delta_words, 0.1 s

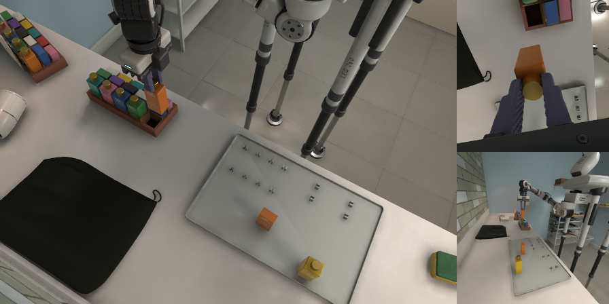R -136 637 507, 1 100 0, 50 0 87, 21. Base. Camera 901, 5 89 46, 100 -5 0

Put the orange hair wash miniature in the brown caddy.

R left 32 down 9 away 34 cw 1 close 21 B500500500
